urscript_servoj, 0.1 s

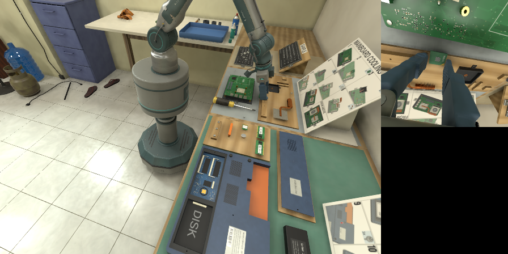R joints 20 30 112 29 22 -32, 592 -156 844, 35 6 -93, 21 97 14, 37. Torso joints 92. Base. Camera 321 -961 1360, -9 69 -72, 99 15 2
servoj([0.3473, 0.5299, 1.9474, 0.4998, 0.3847, -0.5516])
rq_move(149)
set_torso([0.092])
set_base([0.000, 0.000, 0.0000])

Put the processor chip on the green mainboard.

servoj([0.3429, 0.5089, 1.9448, 0.4604, 0.3964, -0.3937])
